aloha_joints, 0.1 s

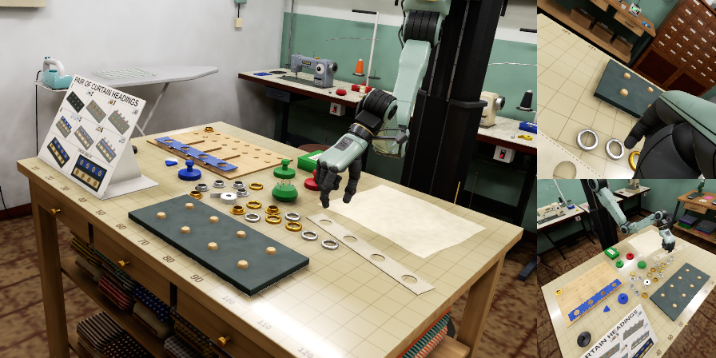R joints -37 30 96 -19 -93 25, 631 351 97, 0 0 -100, 100 8 0, 30, tips 19 22 149, 19 91 150, 8 52 89, -14 48 80. Torso joints 652. Base. Camera 1356 1239 595, -47 -80 -37, -87 48 7
[-0.642, 0.528, 1.676, -0.325, -1.627, 0.443, 0.26, 0.019, 0.022, 0.149, 0.019, 0.091, 0.150, 0.008, 0.052, 0.089, -0.014, 0.048, 0.080, 0.652, 0.000, 0.000, 0.000]

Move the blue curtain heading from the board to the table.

[-0.546, 0.491, 1.746, -0.265, -1.643, 0.341, 0.26, 0.019, 0.023, 0.149, 0.019, 0.091, 0.150, 0.008, 0.053, 0.090, -0.014, 0.048, 0.080, 0.652, 0.000, 0.000, 0.000]
